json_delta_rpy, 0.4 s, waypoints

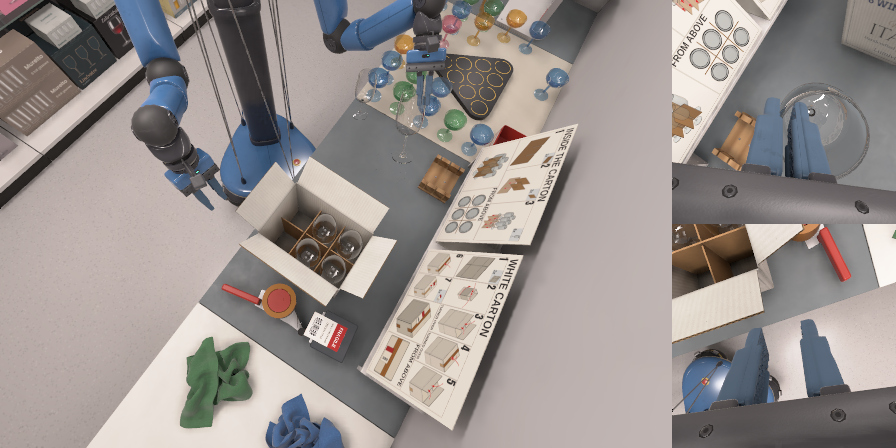R 640 -130 367, 32 19 -93, 58 -81 3, 30. L 485 454 417, 69 -4 -72, -37 -87 -31, 10. Base. Camera 994 37 1105, -30 14 -94, 23 97 7

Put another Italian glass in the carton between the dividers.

{"right": {"position": {"x": -0.2, "y": -0.1, "z": 0.1}}, "left": {"position": {"x": 67.2, "y": -96.2, "z": 97.7}, "rotation": {"roll": 2.3, "pitch": -7.6, "yaw": -14.8}, "grip": 0.00}, "base": {"forward": 0.1, "left": 0.0, "turn_left": 0.0}}
